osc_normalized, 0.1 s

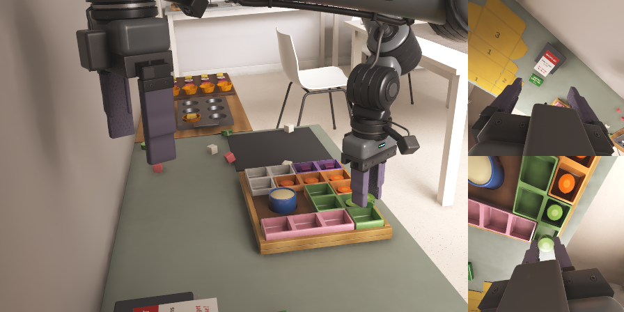R -24 36 79, 0 0 -100, -96 -27 0, 32. L 394 187 337, 5 4 -100, 22 -98 -3, 94. Base. Camera 462 658 517, -32 -86 -41, -93 37 -7

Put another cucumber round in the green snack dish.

[0.004, 0.000, -0.019, 0.000, 0.000, 0.000, 0.37, 0.000, 0.000, 0.000, 0.000, 0.000, 0.000, -1.00, 0.000, 0.000, 0.000]
